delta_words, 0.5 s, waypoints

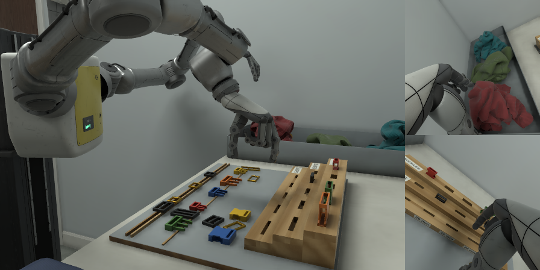R 119 196 759, 0 100 -4, 89 -2 -46, 50, tips 11 6 134, 17 96 135, 7 47 80, -11 44 71. L 142 35 1308, 0 100 0, -100 0 3, 104, tips 9 10 133, 25 -112 135, 6 -113 135, -11 -113 131. Base. Camera 329, 0 19 98, 100 0 0

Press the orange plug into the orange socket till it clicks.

R left 35 down 31 away 93 tipnear 20 ccw 41 tipleft 2 open 1t500500500i500500500m500500500r500500499 L away 1
